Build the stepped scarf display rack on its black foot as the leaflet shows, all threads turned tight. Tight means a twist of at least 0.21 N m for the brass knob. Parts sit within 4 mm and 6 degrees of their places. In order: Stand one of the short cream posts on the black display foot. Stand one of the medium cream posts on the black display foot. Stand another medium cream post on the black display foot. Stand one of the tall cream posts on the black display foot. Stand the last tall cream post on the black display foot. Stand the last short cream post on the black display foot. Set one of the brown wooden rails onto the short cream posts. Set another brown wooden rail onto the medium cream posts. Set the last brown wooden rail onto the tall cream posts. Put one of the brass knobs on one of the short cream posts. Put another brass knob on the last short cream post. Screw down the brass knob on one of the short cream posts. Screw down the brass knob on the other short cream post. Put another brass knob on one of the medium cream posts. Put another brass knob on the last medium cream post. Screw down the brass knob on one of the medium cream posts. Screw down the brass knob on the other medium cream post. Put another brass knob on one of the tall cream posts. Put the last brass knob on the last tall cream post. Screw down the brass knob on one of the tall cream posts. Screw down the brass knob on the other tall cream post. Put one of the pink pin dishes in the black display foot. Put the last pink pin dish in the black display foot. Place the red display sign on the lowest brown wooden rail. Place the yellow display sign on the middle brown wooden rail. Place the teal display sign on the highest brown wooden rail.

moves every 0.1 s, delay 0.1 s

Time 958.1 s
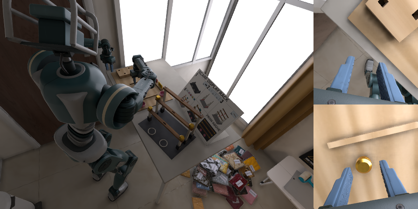C548 R479709493499600500589501546046e499640422 L421693513501600499587499451038e353623484

R500513500
hold
hold
R500500500500500500460
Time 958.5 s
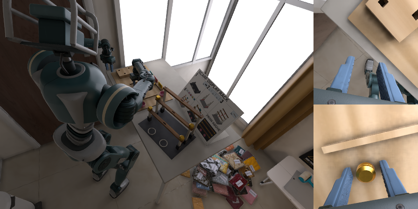C548 R478715492499600500589501546046e497642422 L421693513501600499587499451038e353623484

R500500500500500500460
R500500500500500500460
R500500500500500500464
hold
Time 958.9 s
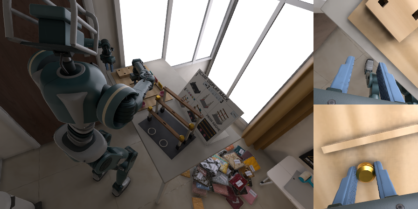C548 R478715492499600500589501546029e497642422 L421693513501600499587499451038e353623484

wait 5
R500500499
hold
hold
R500500500
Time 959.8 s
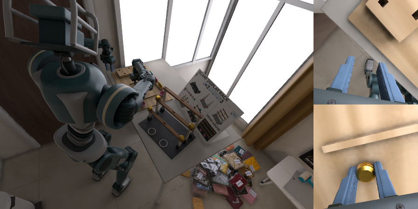C548 R478715492499600500589501546028e497643421 L421693513501600499587499451038e353623484

hold
R500498500
R503486499
R508472498
R516462495
R521458493e530477492
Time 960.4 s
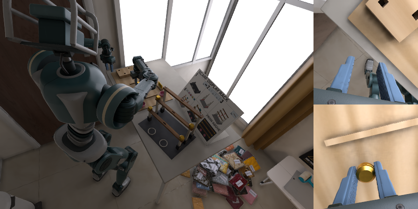C548 R481707492499600501589500546028e501640421 L421693513501600499587499451038e353623484

R525456492
R527455491
R528455491
R528456492
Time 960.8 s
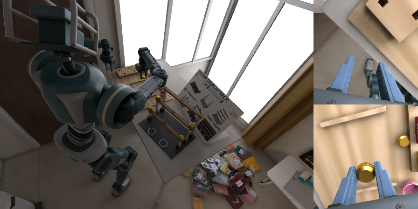C548 R492687488499600501589500546028e514630417 L421693513501600499587499451038e353623484

R528456492
R528455492
R528455492499501501500e513475490 Le500501500
R528456491
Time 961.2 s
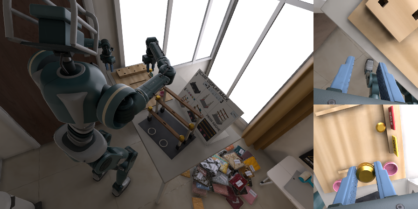C548 R504668485499600501589501546028e522622413 L421693513501600499587499451038e353623484

R528456491
R527457492
R522466494
R514477496
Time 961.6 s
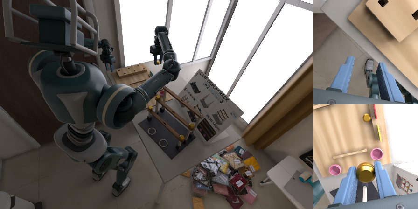C548 R516649481498600501589502546028e526612409 L421693513501600499587499451038e353623484

R507489498
hold
hold
B500500499
B499499493
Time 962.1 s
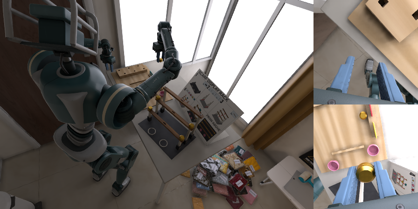C548 R519645480498600500589502546028e527608408 L421693513501600499587499451038e353623484

B499498483
B498496470
B498494458
B497493448
